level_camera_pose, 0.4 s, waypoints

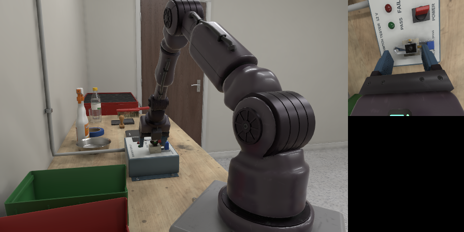R -74 272 847, -15 84 52, 96 1 26, 67. Camera 393, 0 21 98, 100 -1 0
R482568462485584552596501526067

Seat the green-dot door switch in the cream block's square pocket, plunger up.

R483555456484584552596501527094
